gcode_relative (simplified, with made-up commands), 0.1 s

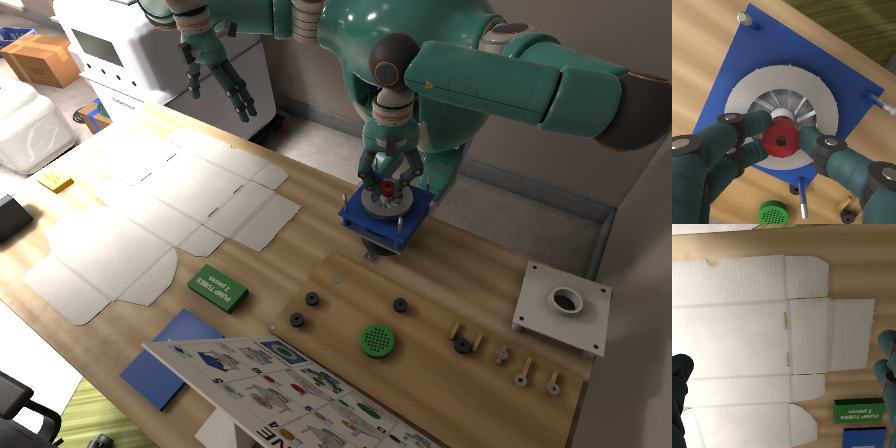R 438 -220 958, 0 0 -100, 0 100 0, 126, tips 0 -75 146, 12 74 147, -12 74 147. L 413 151 886, 0 0 -100, -46 89 0, 18, tips 0 18 145, 12 -16 146, -12 -17 146. Base. Camera 882 392 1406, -51 -40 -77, -55 83 -7

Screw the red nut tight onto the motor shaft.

T2 G91 G1 X1.1 Y0.7 Z-0.1 A0.1 B0.0 C-11.7 S3.2
